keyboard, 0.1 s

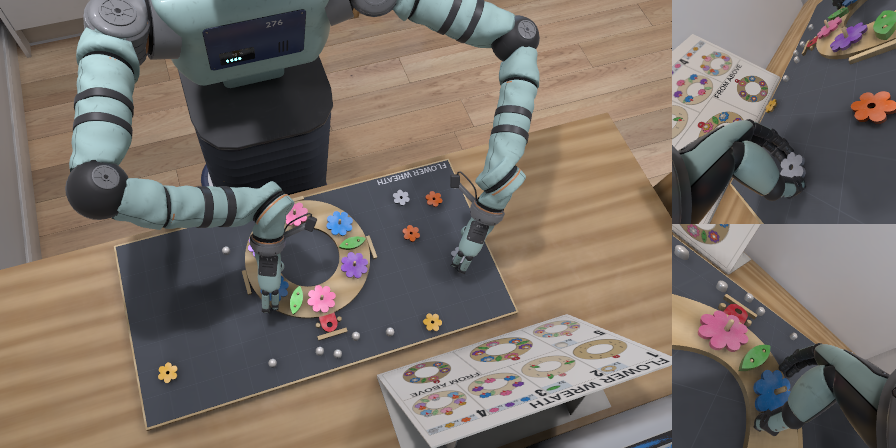R -73 1091 344, 0 100 0, -9 0 -100, 60, tips 13 2 105, 21 74 105, 5 76 105. L 313 1099 426, 0 100 0, 30 0 95, 29, tips 13 -17 104, 20 -58 106, 5 -59 105. Base. Camera 1128, 4 91 41, 100 -5 0

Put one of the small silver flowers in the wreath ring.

R> a1 r5 w1 x2 middle 0 -1 0 L> r5 s1 x16 thumb 0 -2 -1 index 0 2 0 middle 0 2 0
